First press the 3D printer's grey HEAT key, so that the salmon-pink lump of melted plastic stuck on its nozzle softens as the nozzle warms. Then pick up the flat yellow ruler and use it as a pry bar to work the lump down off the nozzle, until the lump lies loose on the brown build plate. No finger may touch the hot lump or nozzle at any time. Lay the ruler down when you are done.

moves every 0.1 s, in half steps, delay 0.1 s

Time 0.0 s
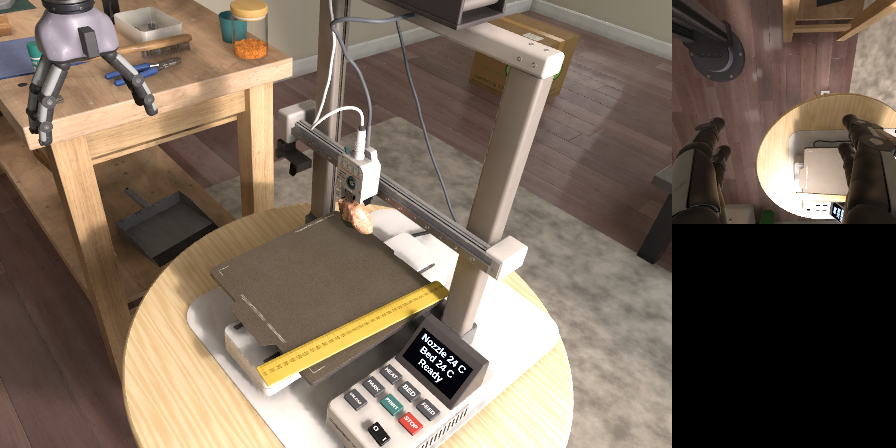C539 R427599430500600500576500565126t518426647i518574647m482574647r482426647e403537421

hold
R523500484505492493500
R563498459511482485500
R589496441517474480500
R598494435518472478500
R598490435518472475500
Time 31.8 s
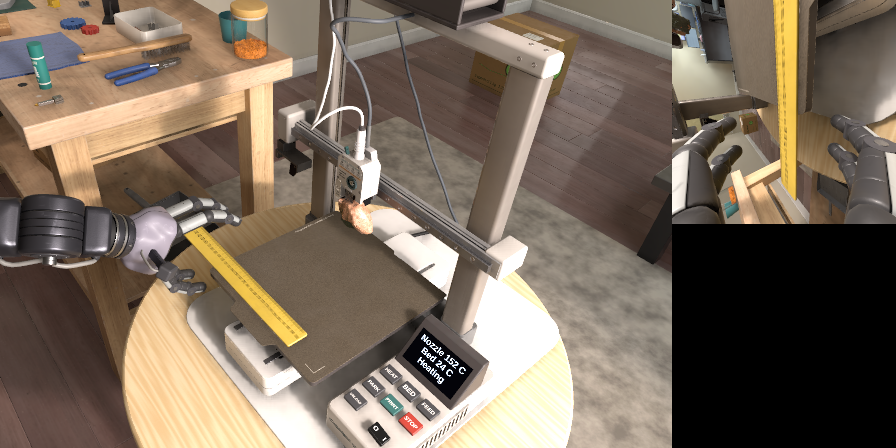C539 R464648418563556553457583464100t519441647i518557647m482557647r482444646e401613384

Rt500506500i500488500m500489500r500512500
Rt500507500i500488500m500489500r500512500
Rt500508500i500488500m500489500r500512500
Rt500509500i500488500m500489500r500512500
Rt500509500i500488500m500488500r500512500
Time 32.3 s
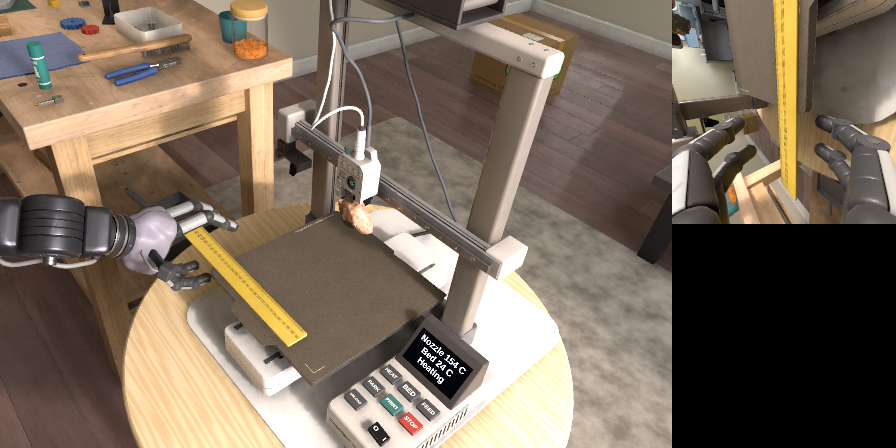C539 R464648418563556553457583464072t519451647i518539647m482541647r482462646e401613384

Rt500509500i500488500m500488500r500512500
Rt500509500i500489500m500488500r500510500
Rt500511500i500495500m500494500r500505500
Rt500512500i500495500m500494500r500503500
Rt500513500m500496500
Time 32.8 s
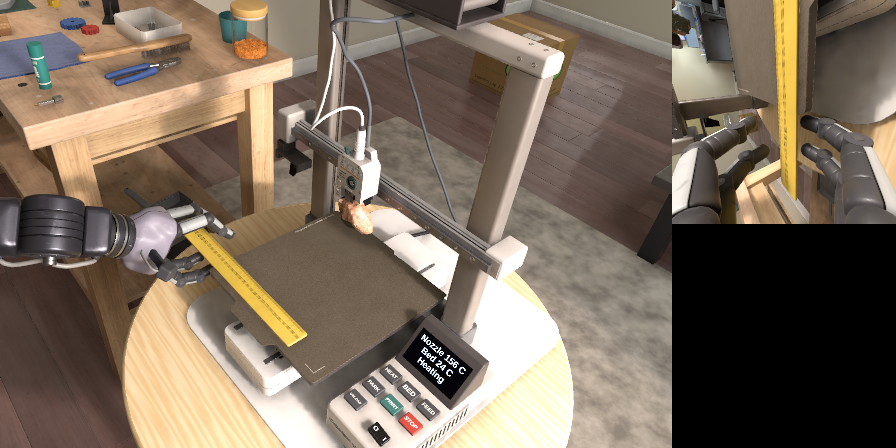C539 R464648418563556553457583464043t519466647i518525647m482527647r482475646e401613384

Rt500506498i500489497m500488497r500511497
Rt500501500i500499500m500499500r500501500
Rt500502500m500501500
Rt500504500i500499501m500499501r500500501
Rt500505500i500496500m500496500r500503501
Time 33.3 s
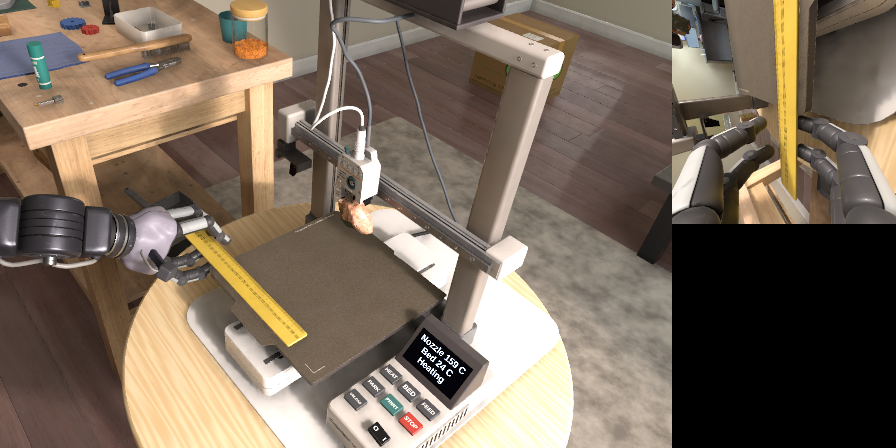C539 R464648418563556553457583464030t519474647i518521646m482521646r482479646e401613384

Rt500505500i500495500
Rt500504500i500495500m500495500r500504500
Rt500505500i500496500m500496500r500505500
Rt500505500i500495500m500496500r500505500
Rt500505500i500495500m500495500r500505500
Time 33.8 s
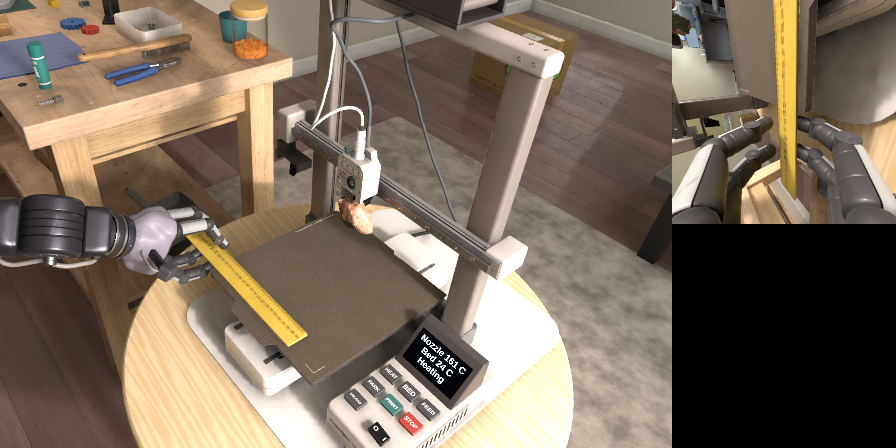C539 R464648418563556553457583464018t519482646i518516647m482516646r482483647e401613384

Rt500505500i500495500m500495500r500505500
Rt500505500i500495500m500495500r500505500
Rt500505500i500495500m500495500r500505500
Rt500505500i500495500m500495500r500505500
Rt500505500i500494500m500495500r500503500
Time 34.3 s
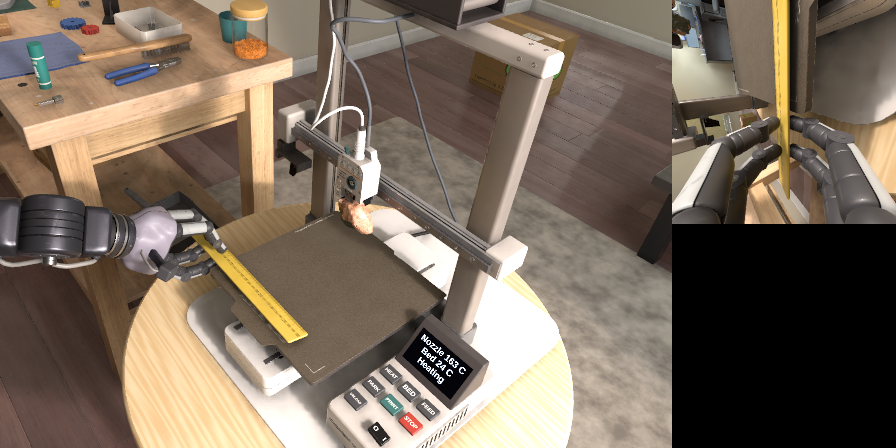C539 R464648418563556553457583464003t519490647i518509647m482509647r482490647e401613384

Rt500502499i500496498m500496498r500505498
Rt500516491i500475485m500475486r500526485
Rt500529480i500459468m500460469r500542468
R500500500t500536473i500454458m500453458r500548457
Rt500534474i500455460m500454459r500546459
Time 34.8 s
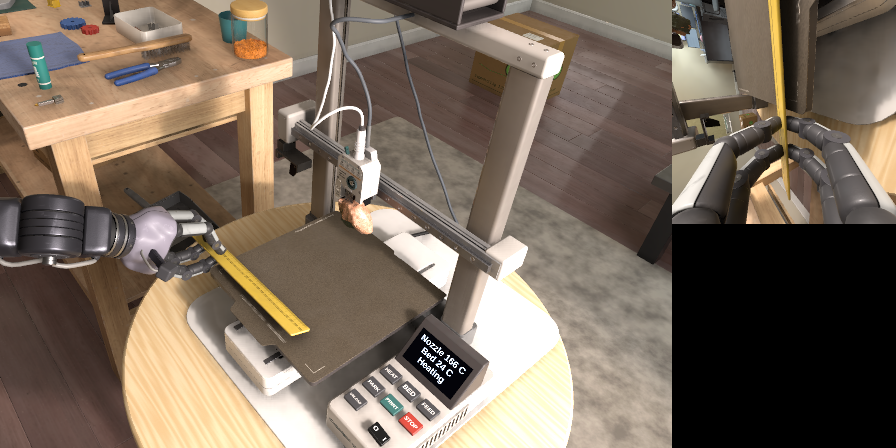C539 R464648418563556553457583464000t519492646i518505646m482507646r482494646e401613384

R501498501t500533475r500545460
R507488505504500496500t500533476r500545461
R510476508510500491500
R505462506516500482500
R506452503514496477500
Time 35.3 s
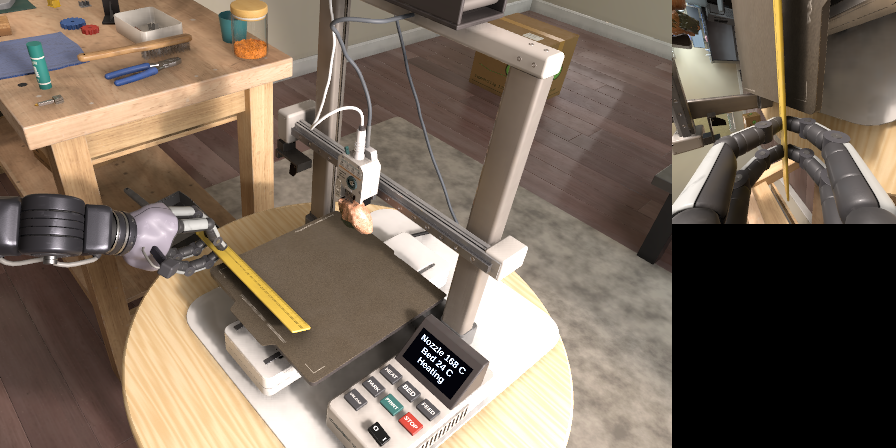C539 R466645419565553555460585466000t518494645i518506645m482506645r482494645e401613384

R517454501501488469500
R533458500490480463500
R540462499486478458500
R538462498485480457500
R537460496484482455500
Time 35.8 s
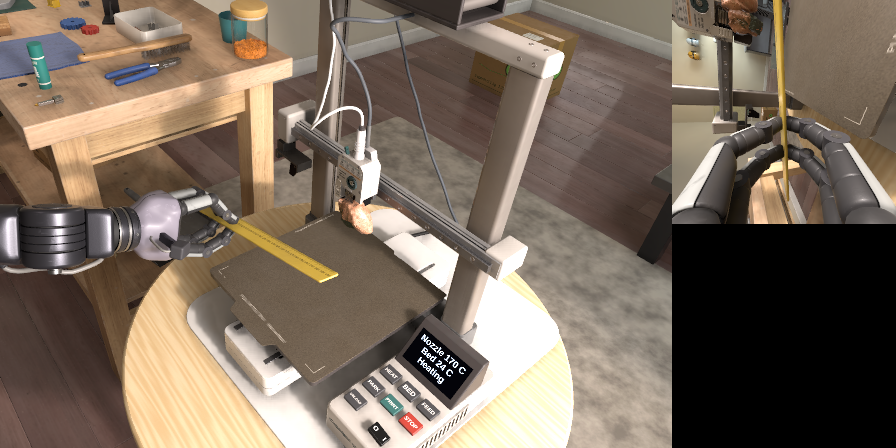C539 R471634420569534563489592463000t518494645i518506645m482506645r482494645e404613380

R538458495484484455500
R540456491482486454500
R537456488482490454500
R536456483482492454500
R538456482482494454500
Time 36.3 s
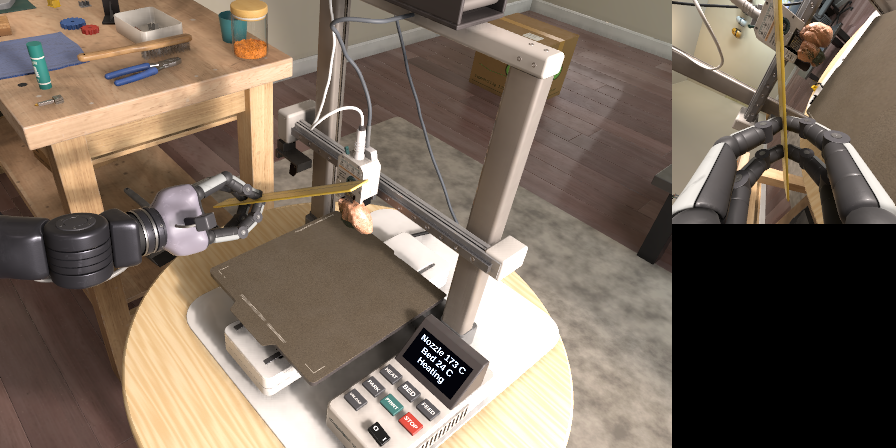C539 R481623418571516569530582451000t518494645i518506645m482506645r482494645e413613376

R538454479484496453500
R536454478484500453500
R537454472484502453500
R537454472482506454500
R534456469482508454500
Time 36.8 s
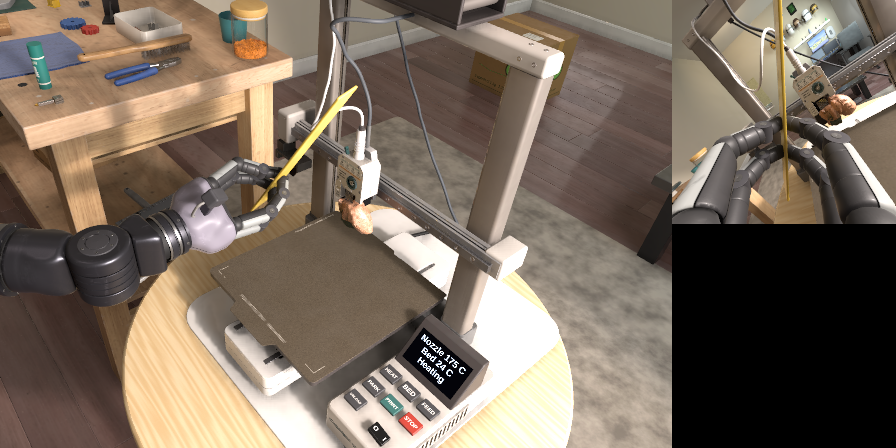C539 R491611413572497570560554441000t518494645i518506645m482506645r482494645e422613370

R534454466482510454500
R534454463482512454500
R533456462484514455500
R532456460482516457500
R529462463485516462500
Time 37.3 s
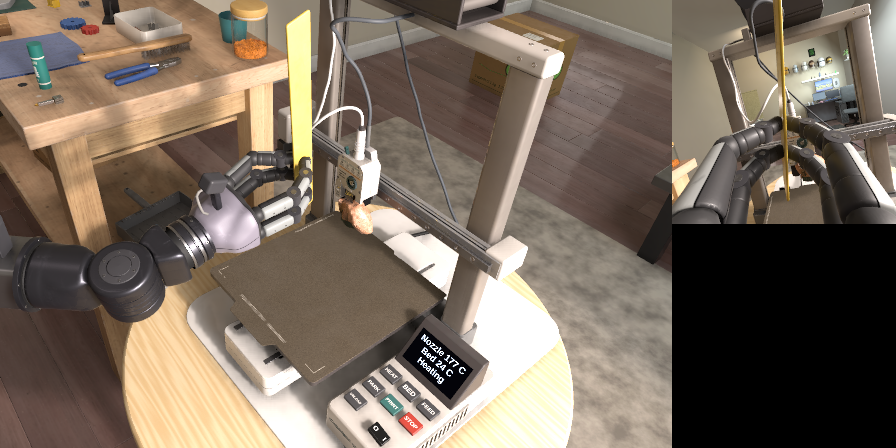C539 R500599404573477565569517429000t518494645i518506645m482506645r482494645e430613365

R517478477491510478500
hold
R500498500
R499498501500502500500
hold
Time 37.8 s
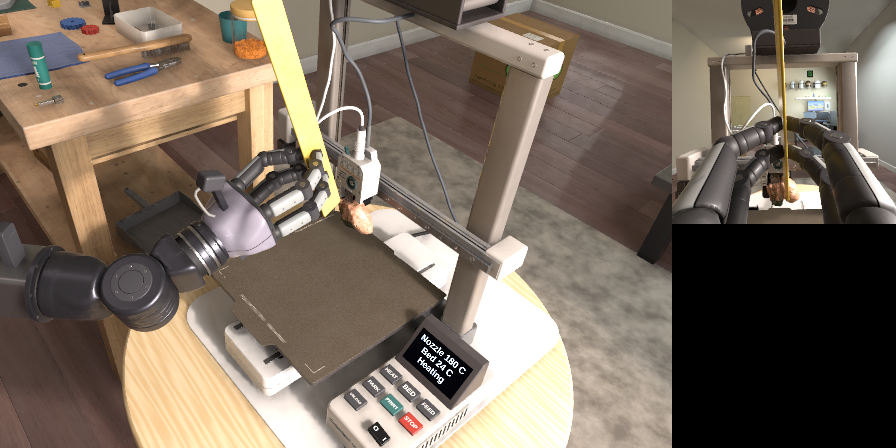C539 R504594398572469562565500424000t518494645i518506645m482506645r482494645e434613362

R500500500500500500500
hold
hold
hold
hold
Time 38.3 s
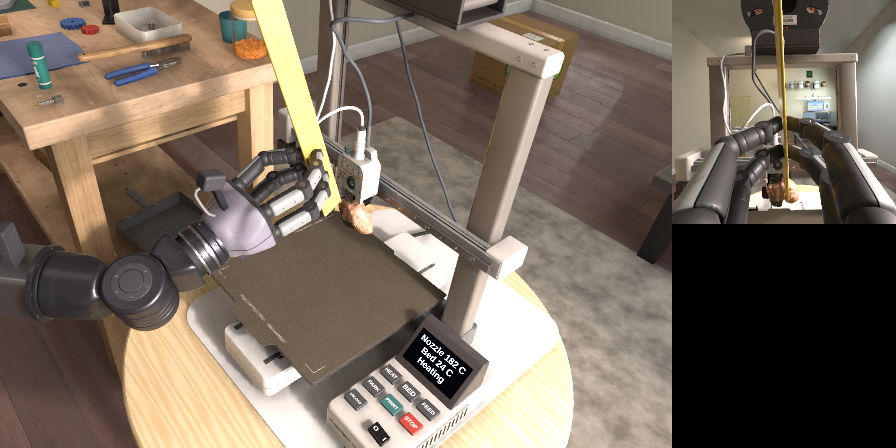C539 R504594398573469561564500424000t518494645i518506645m482506645r482494645e434613363

hold
hold
hold
hold
hold
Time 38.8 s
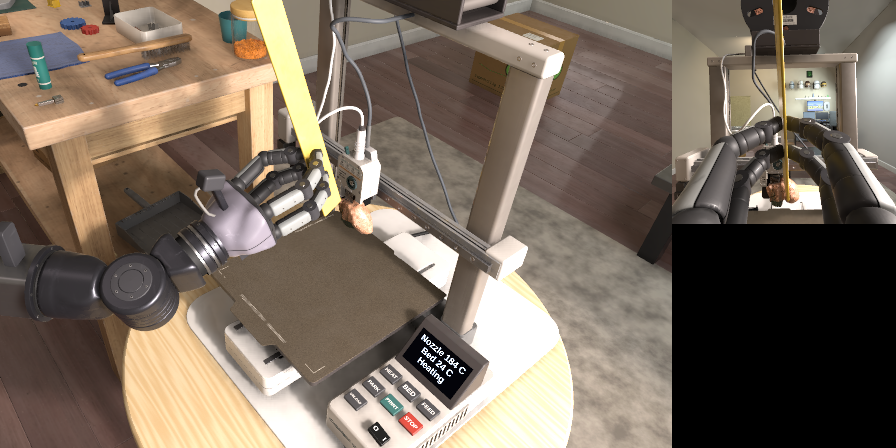C539 R504594398573469561564500424000t518494645i518506645m482506645r482494645e434613363

hold
hold
hold
hold
hold
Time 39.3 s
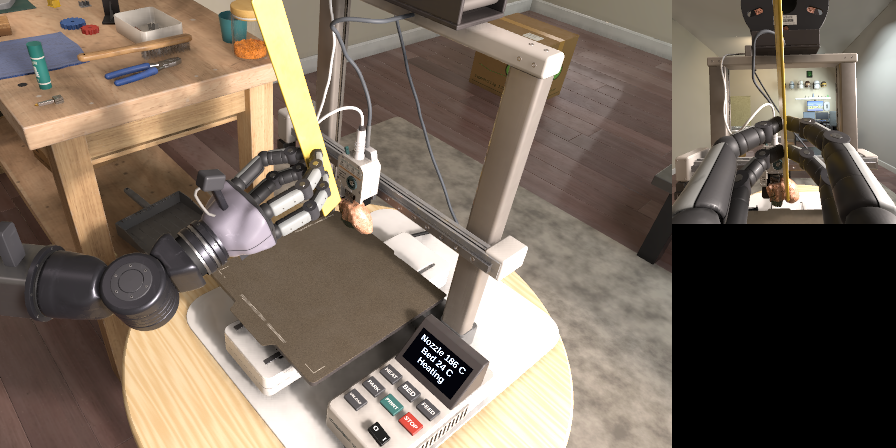C539 R504594398573469561564500424000t518494645i518506645m482506645r482494645e434613363

hold
hold
hold
hold
hold
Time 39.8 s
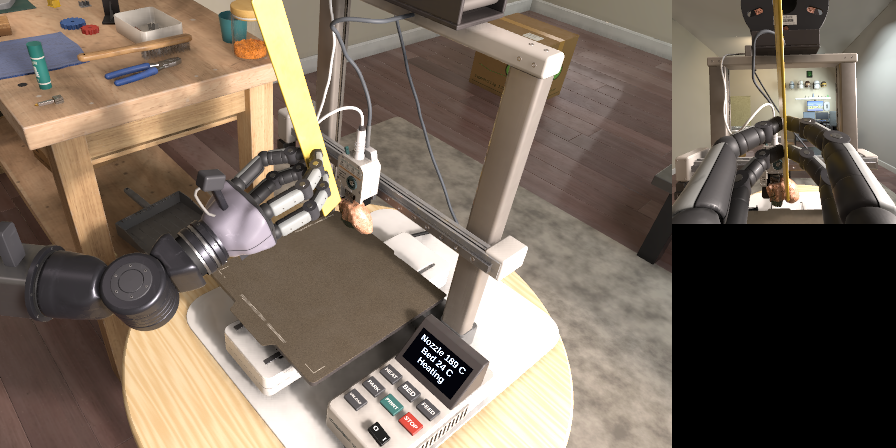C539 R504594398573469561564500424000t518494645i518506645m482506645r482494645e434613363

hold
hold
hold
hold
hold
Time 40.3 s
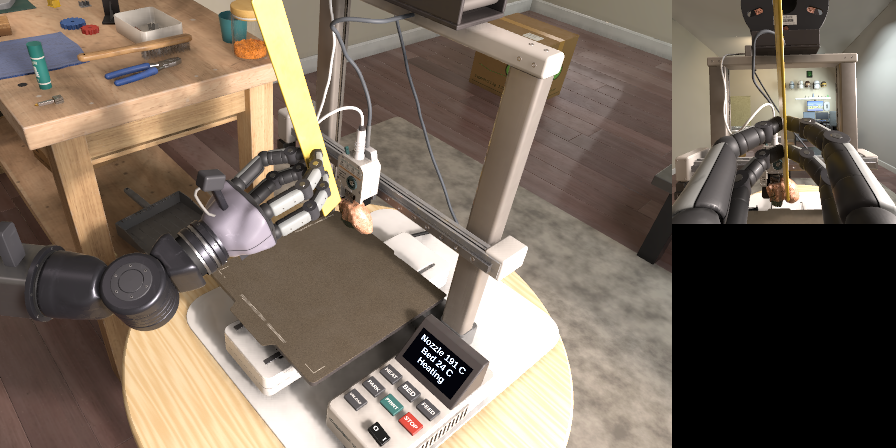C539 R504594398573469561564500424000t518494645i518506645m482506645r482494645e434613363

hold
hold
hold
hold
hold
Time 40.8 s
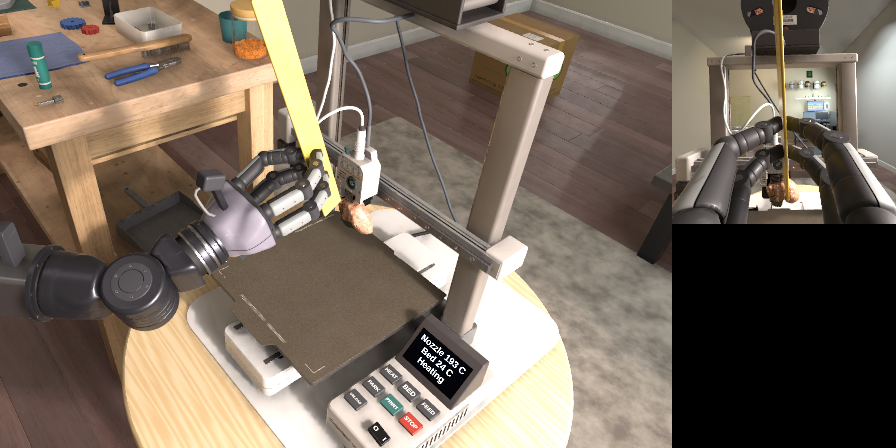C539 R504594398573469561564500424000t518494645i518506645m482506645r482494645e434613363

hold
hold
hold
hold
hold
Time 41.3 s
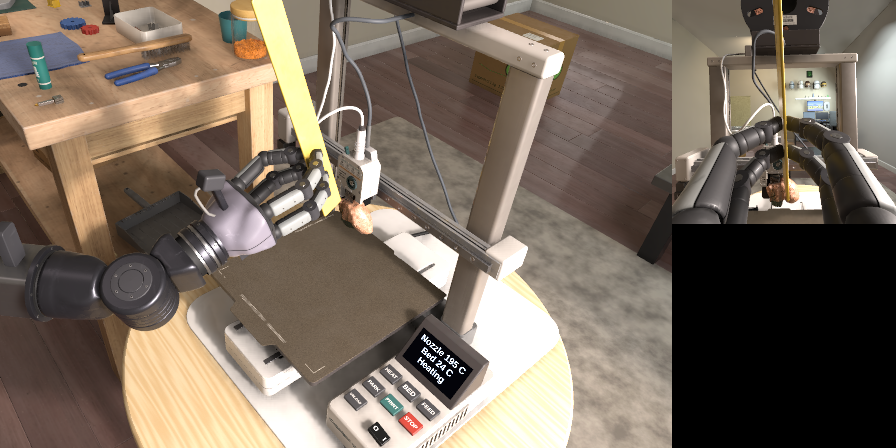C539 R504594398573469561564500424000t518494645i518506645m482506645r482494645e434613363

hold
hold
Rt500532477m500454458
hold
hold
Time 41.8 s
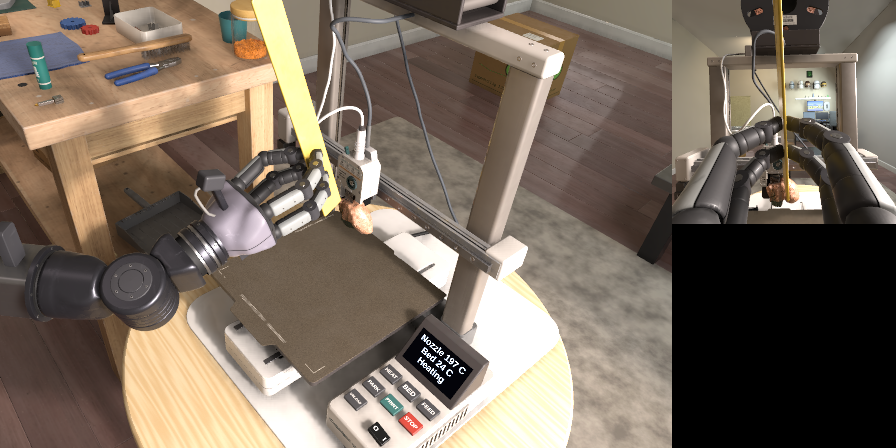C539 R504594398573469561564500424000t518494645i518505645m482506645r482494645e434613363

hold
hold
hold
hold
hold
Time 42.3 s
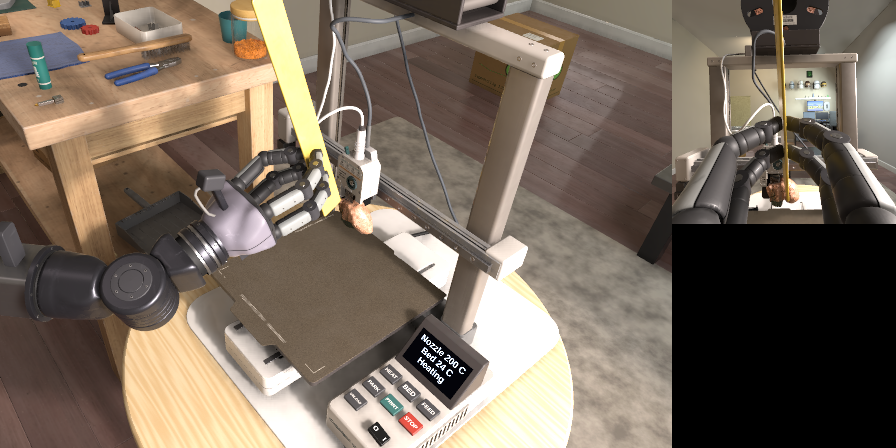C539 R504594398573469561564500424000t518494645i518505645m482506645r482494645e434613363

hold
hold
hold
hold
hold
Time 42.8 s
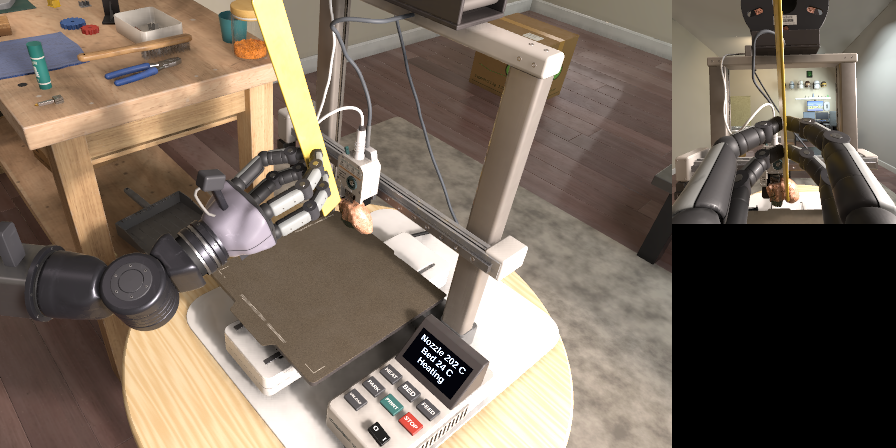C539 R504594398573469561564500424000t518494645i518505645m482506645r482494645e434613363

hold
hold
hold
hold
hold
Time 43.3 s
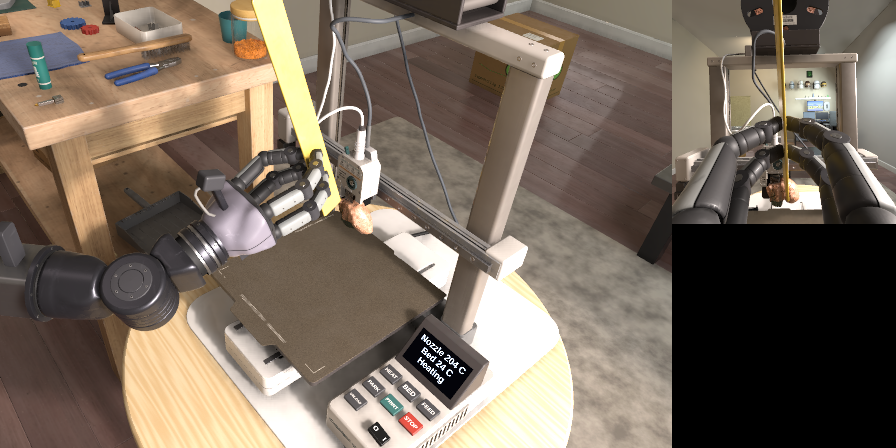C539 R504594398573469561564500424000t518494645i518505645m482506645r482494645e434613363

hold
hold
hold
hold
hold
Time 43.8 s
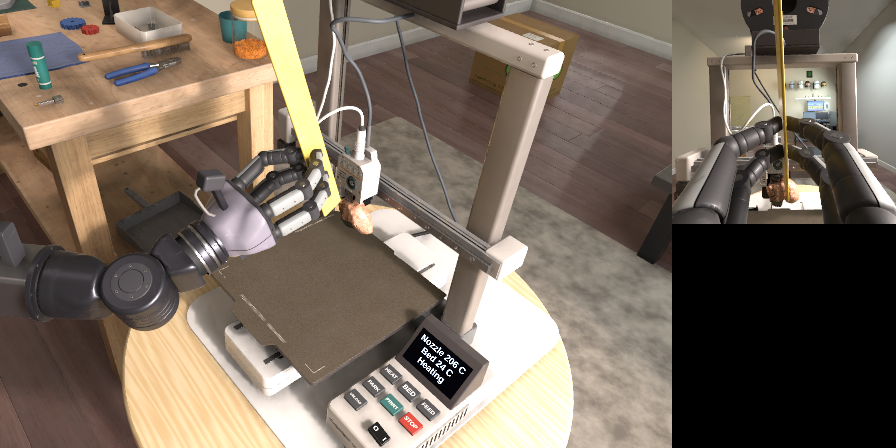C539 R504594398573469561564500424000t518494645i518505645m482506645r482494645e434613363

hold
hold
hold
hold
hold
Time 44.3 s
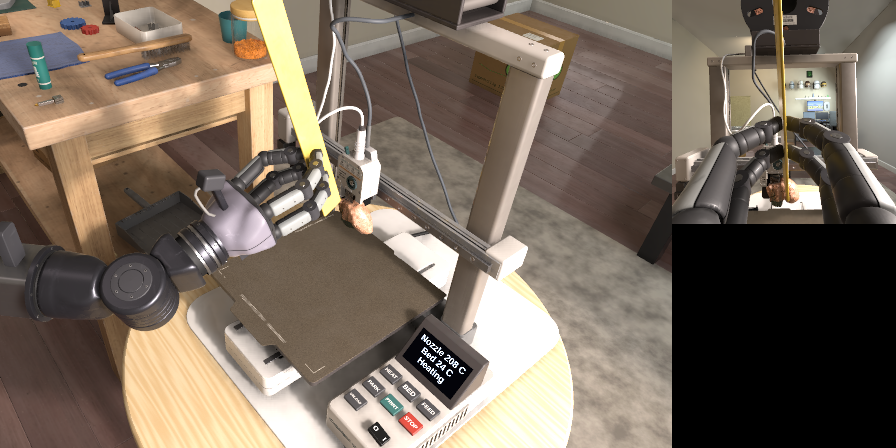C539 R504594398573469561564500424000t518494645i518505645m482506645r482494645e434613363

hold
hold
hold
hold
hold
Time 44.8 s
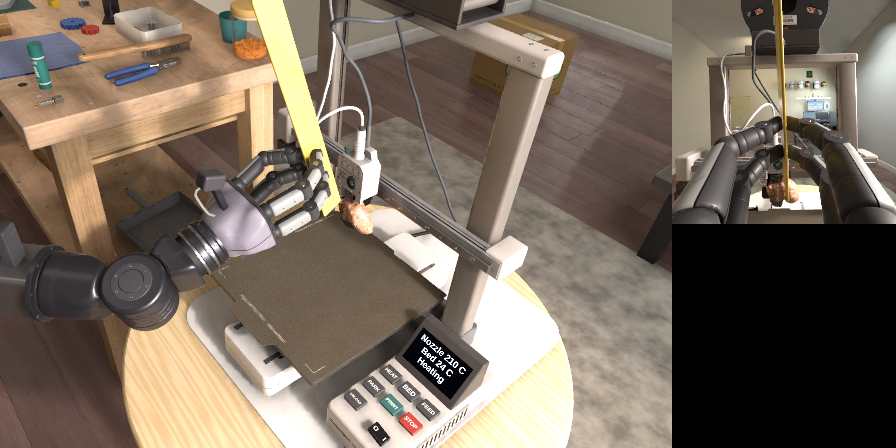C539 R504594398573469561564500424000t518494645i518505645m482506645r482494645e434613363

hold
hold
hold
hold
hold
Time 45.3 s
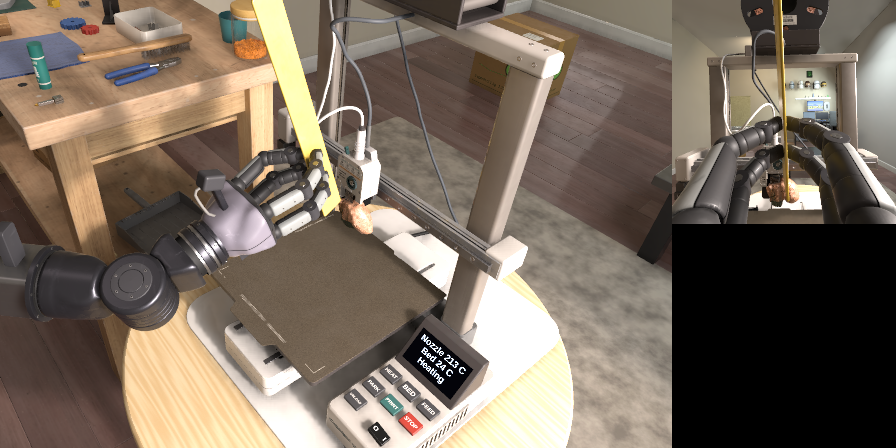C539 R504594398573469561564500424000t518494645i518505645m482506645r482494645e434613363

hold
hold
hold
hold
hold
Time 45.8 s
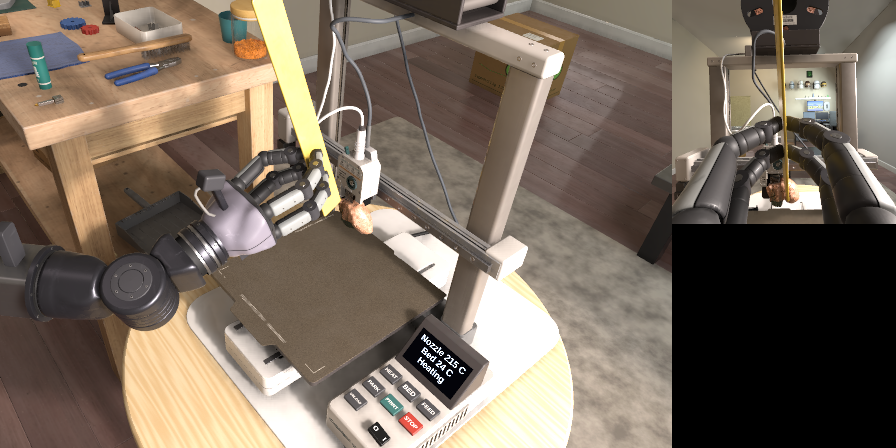C539 R504594398573469561564500424000t518494645i518505645m482506645r482494645e434613363

hold
hold
hold
hold
hold
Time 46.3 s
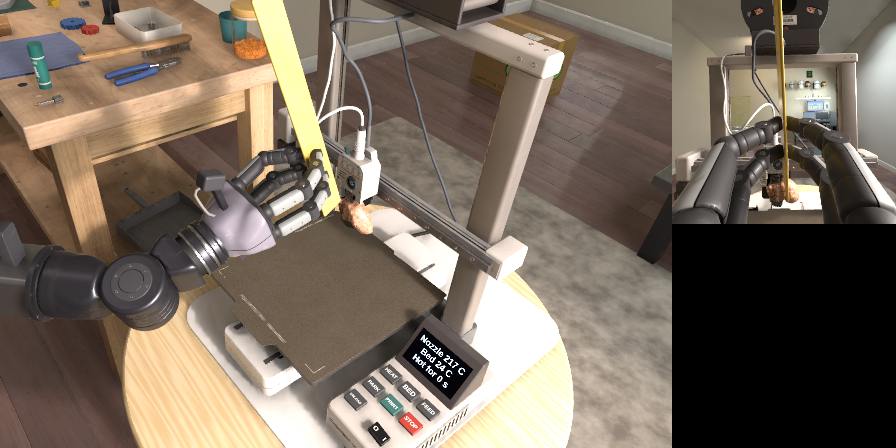C539 R504594398573469561564500424000t518494645i518505645m482506645r482494645e434613363

hold
hold
hold
hold
hold
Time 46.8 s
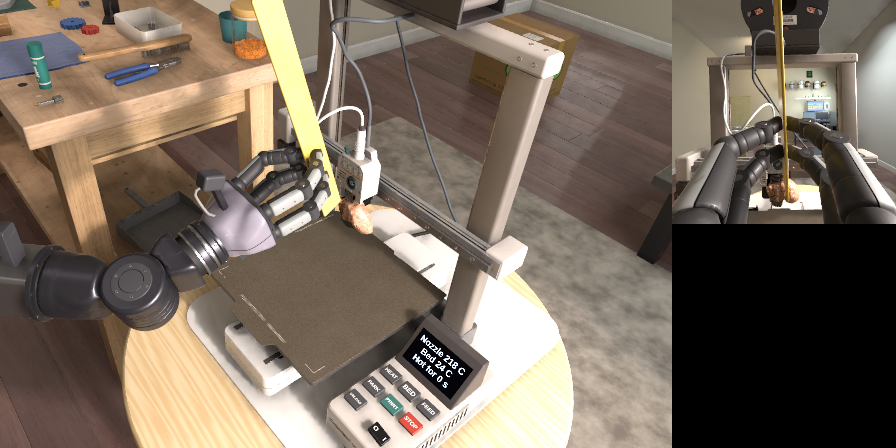C539 R504594398573469561564500424000t518494645i518505645m482506645r482494645e434613363

Rr500544462
hold
hold
hold
hold
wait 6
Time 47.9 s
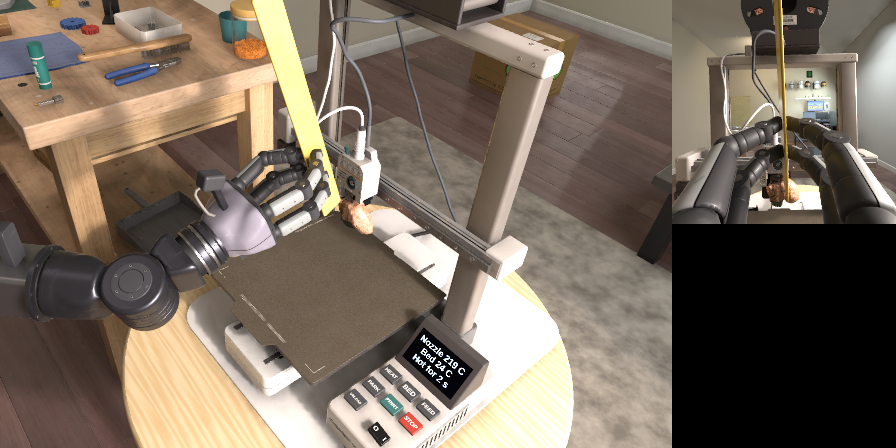C539 R504594398573469561564500424000t518494645i518505645m482506645r482494645e434613363

hold
hold
hold
hold
hold
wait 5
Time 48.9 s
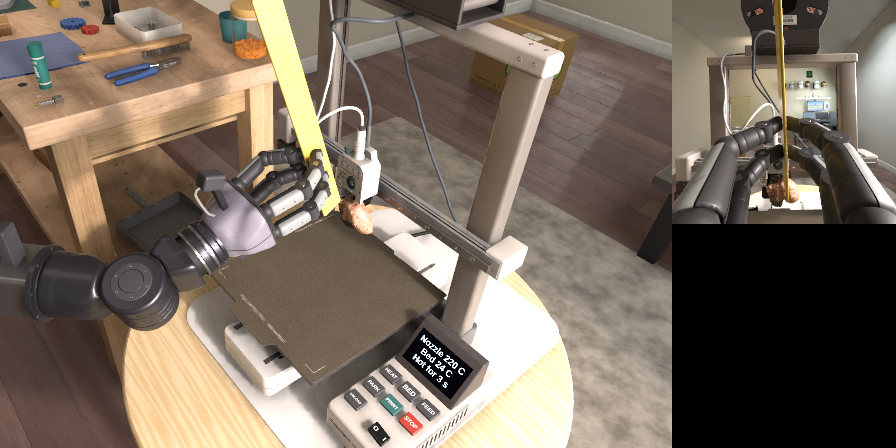C539 R504594398573469561564500424000t518494645i518505645m482506645r482494645e434613363

hold
hold
hold
hold
hold
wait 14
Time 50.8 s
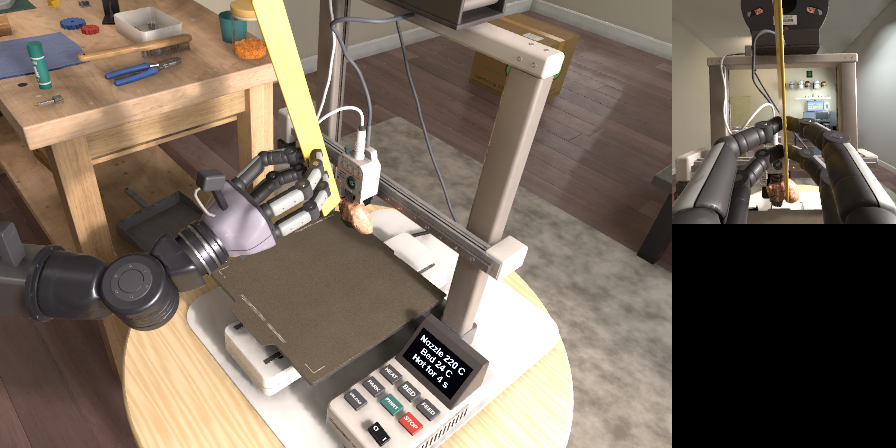C539 R504594398573469561564500424000t518494645i518505645m482506645r482494645e434613363

hold
hold
hold
hold
hold
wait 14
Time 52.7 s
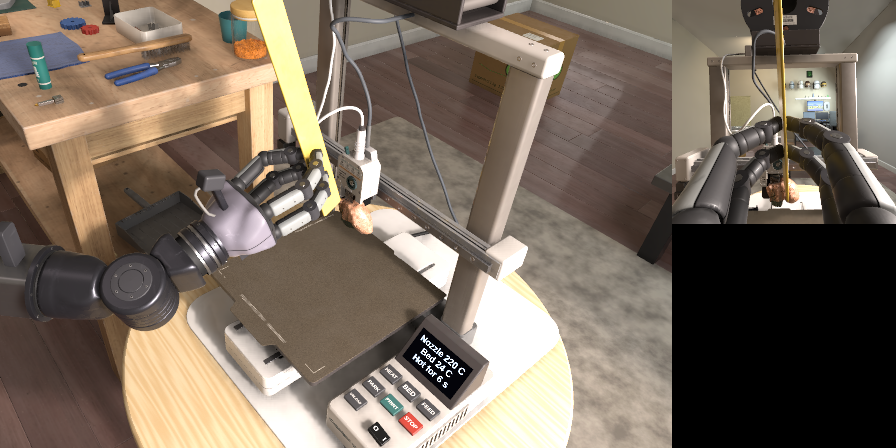C539 R504594398573469561564500424000t518494645i518505645m482506645r482494645e434613363

hold
hold
hold
hold
hold
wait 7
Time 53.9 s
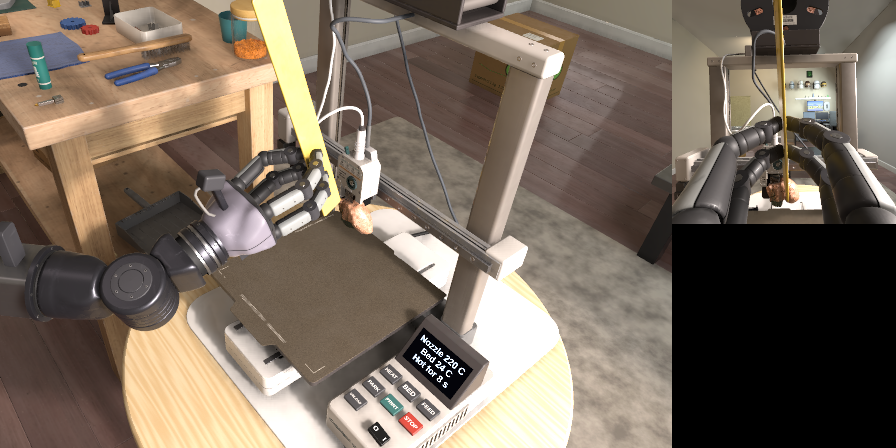C539 R504594398573469561564500424000t518494645i518505645m482506645r482494645e434613363

hold
hold
hold
hold
hold
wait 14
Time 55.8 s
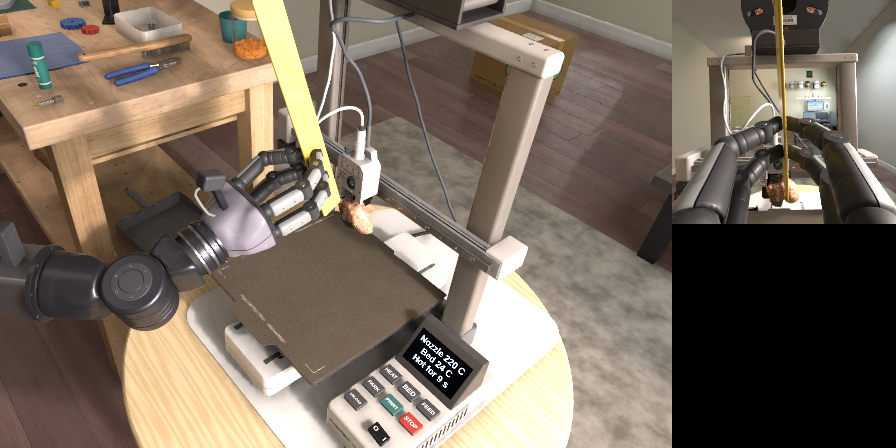C539 R504594398573469561564500424000t518494645i518505645m482506645r482494645e434613363

hold
hold
hold
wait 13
Ri500455460m500454457r500544463
hold
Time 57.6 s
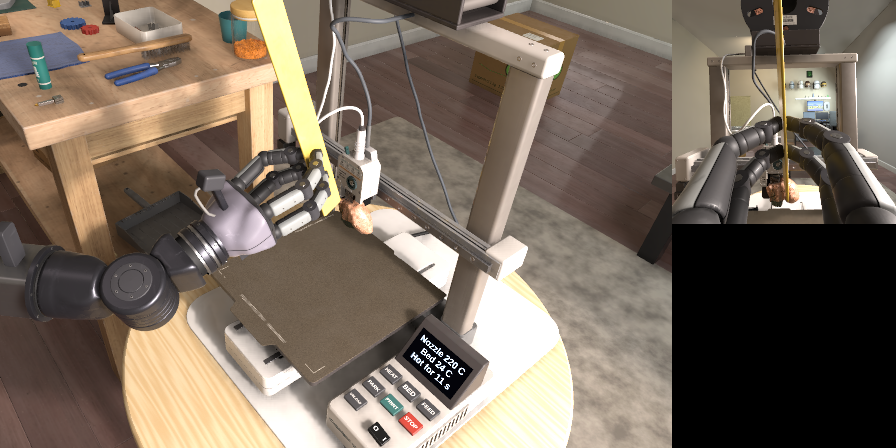C539 R504594398573469561564500424000t518494645i518505645m482506645r482494645e434613363

hold
hold
hold
hold
hold
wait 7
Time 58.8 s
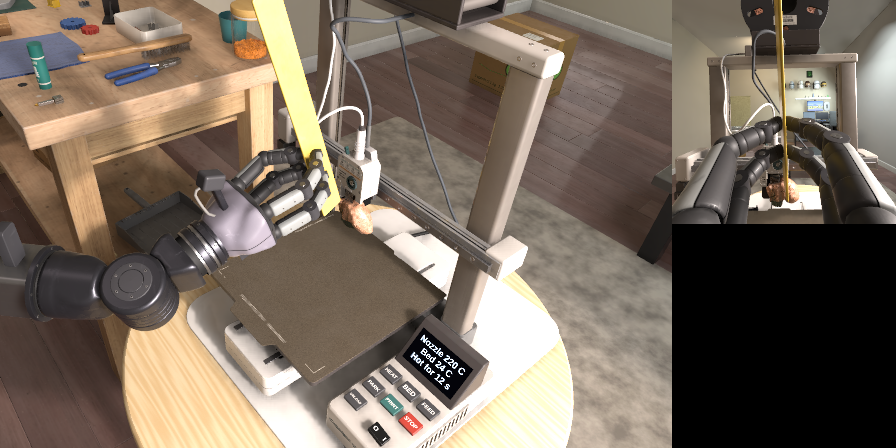C539 R504594398573469561564500424000t519494645i518505645m482506645r482494645e434613363

hold
hold
hold
hold
hold
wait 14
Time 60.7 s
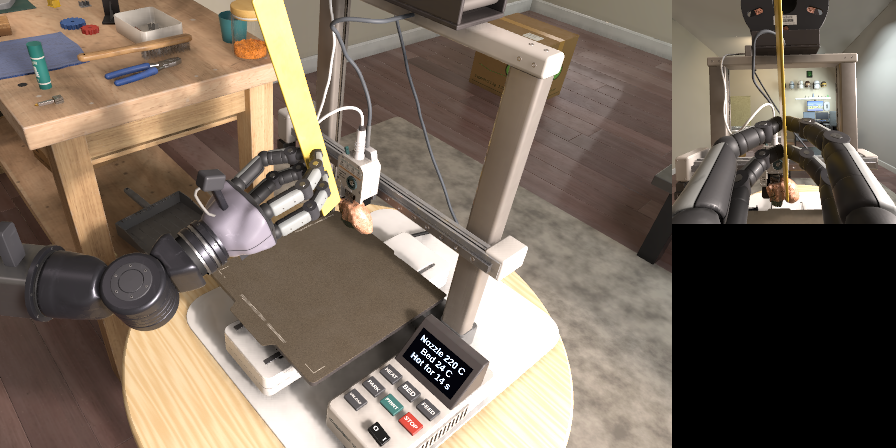C539 R504594398573469561564500424000t519494645i518505645m482506645r482494645e434613363

hold
hold
hold
hold
hold
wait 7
